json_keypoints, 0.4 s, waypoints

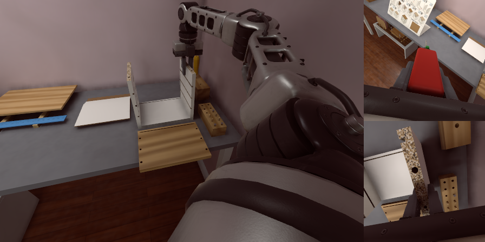R 441 -615 956, 3 -2 -100, -65 -76 0, 15. L 372 240 1180, 77 -16 -62, -19 -98 1, 42. Base. Head -55 40. Camera 87 -67 1219, 44 -63 -64, -82 -57 0
{"right": {"points": [437.8, -612.6, 1076.1, 452.2, -601.8, 956.2, 429.6, -628.2, 956.1]}, "left": {"points": [279.6, 258.8, 1254.2, 365.8, 209.9, 1179.9, 377.8, 270.5, 1179.6]}, "base": [0.0, 0.0, 0.000], "head": [-0.964, 0.696]}

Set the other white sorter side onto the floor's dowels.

{"right": {"points": [436.9, -618.2, 1054.7, 445.0, -611.6, 934.7, 432.0, -626.9, 934.6]}, "left": {"points": [280.5, 256.3, 1255.0, 367.8, 212.5, 1180.6, 377.8, 263.2, 1180.5]}, "base": [-0.4, 0.4, 0.000], "head": [-0.962, 0.695]}
